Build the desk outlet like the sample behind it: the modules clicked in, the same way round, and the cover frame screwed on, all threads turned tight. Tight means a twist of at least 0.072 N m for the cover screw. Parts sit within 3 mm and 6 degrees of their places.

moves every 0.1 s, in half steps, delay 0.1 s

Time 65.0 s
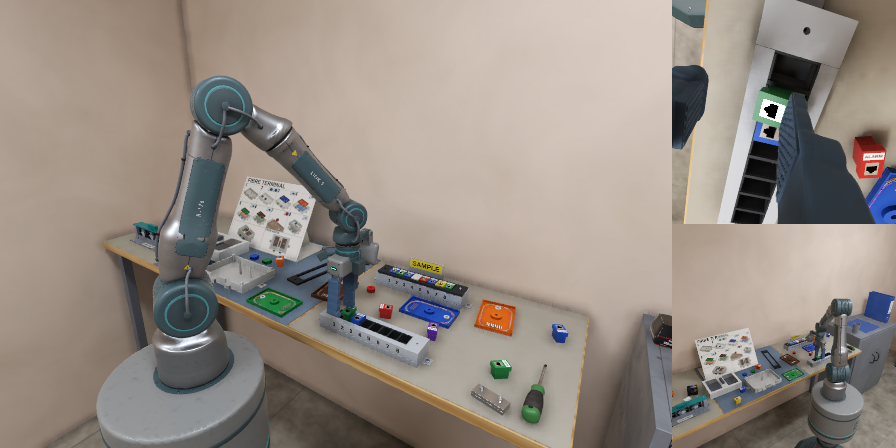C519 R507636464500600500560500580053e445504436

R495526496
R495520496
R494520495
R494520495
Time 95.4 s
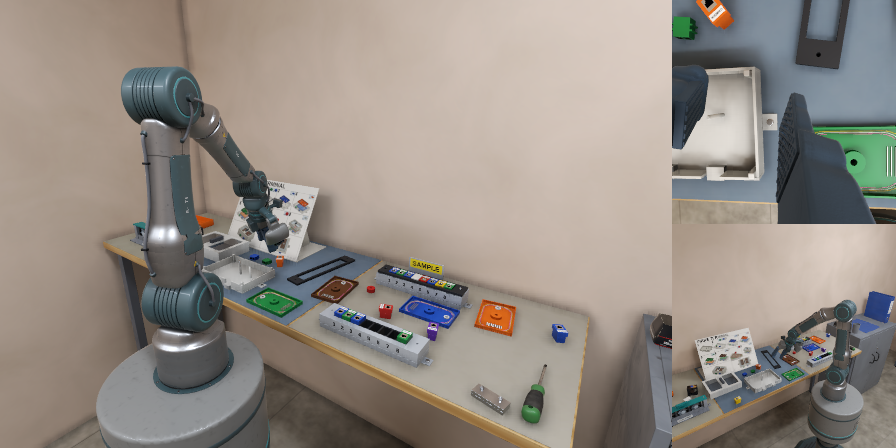C519 R441617534510590542564526428053e420500433

R394490591512468501500
R402490586509474502500
R415490574509480502500
R430492561507484501500
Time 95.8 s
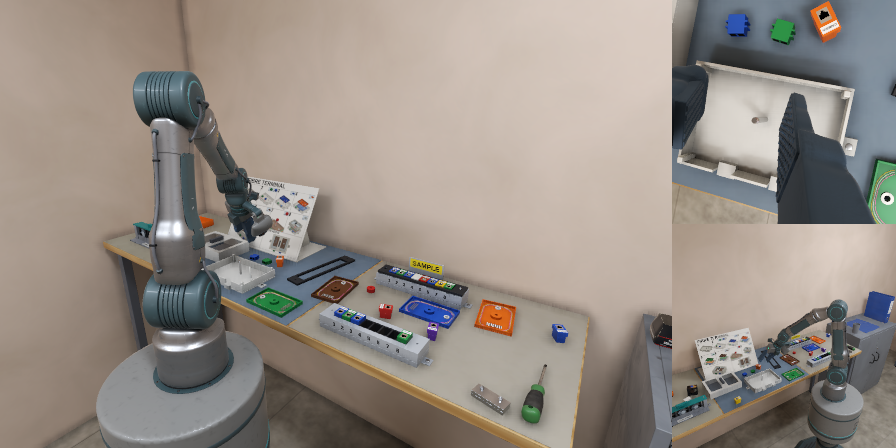C519 R423615549503588547575529441053e419502443

R446492545507488501500
R469494526
R490496509
hold
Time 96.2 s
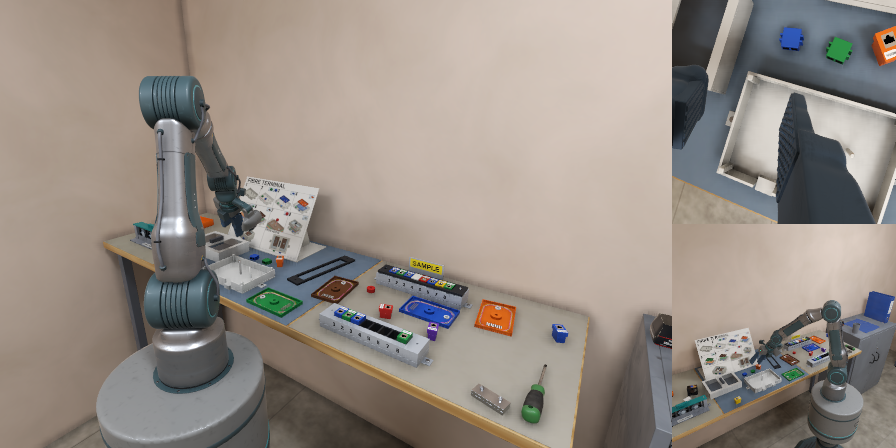C519 R414615557499587550579531447053e417503448

hold
hold
hold
R503498497
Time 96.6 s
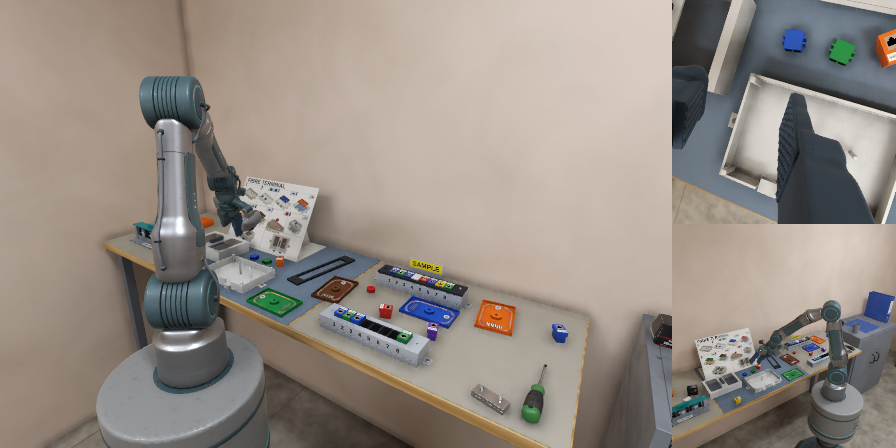C519 R414615557499586550579532447053e417503448

hold
hold
hold
B501503500
B505512500
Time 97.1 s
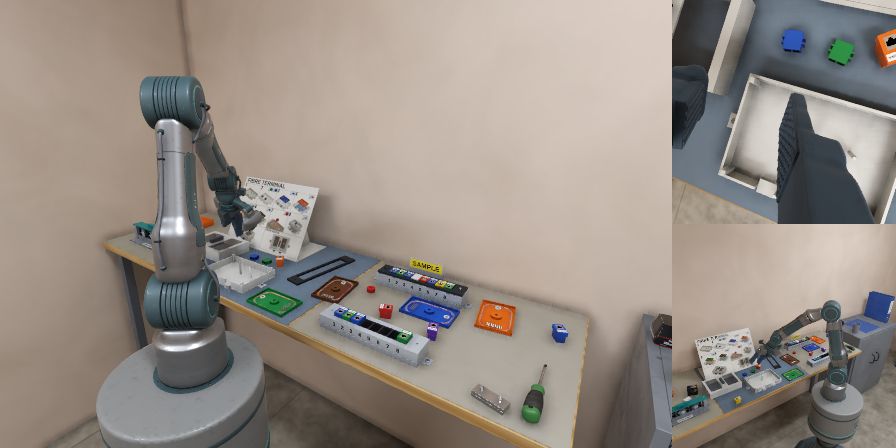C519 R414615557499586550579532447053e417503448

B511524500
B516537500
B520547500
B523555499
